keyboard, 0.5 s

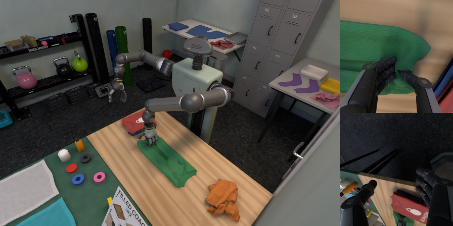R -384 924 1186, -14 91 -39, 70 37 61, 89, tips 0 -54 145, 23 52 147, 0 52 147, -23 53 147. L -102 1003 840, 0 100 1, -69 -1 72, 3, tips 0 11 146, 23 -8 147, 0 -10 148, -23 -8 147. Base. Camera 1824, 2 66 75, 100 -3 0

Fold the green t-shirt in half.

L> x3 thumb 0 -3 -1 index 0 5 -1 middle 0 5 -1 ring 0 5 -1
